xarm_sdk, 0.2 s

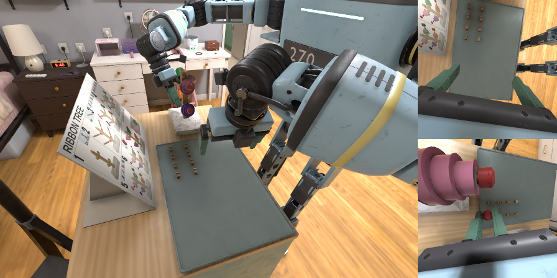R 422 -265 169, -23 38 -90, -5 91 40, 20. L 425 86 233, -9 -36 -93, -97 25 -1, 110. Base. Camera 637 368 530, -39 -68 -62, -88 47 4
right.set_servo_cartesian([421.9, -264.8, 169.3, 155.7, -10.9, -171.9])
right.set_gripper_position(155)
left.set_servo_cartesian([425.4, 85.9, 233.4, -179.6, -22.0, -104.6])
left.set_gripper_position(849)
base.move(0.0, 0.0, 0.0)

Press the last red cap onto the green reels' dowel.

right.set_servo_cartesian([427.7, -309.9, 193.3, 148.9, -8.2, -169.7])
right.set_gripper_position(0)
left.set_servo_cartesian([425.6, 85.7, 233.4, -179.7, -22.0, -104.6])
base.move(0.0, 0.1, 0.0)
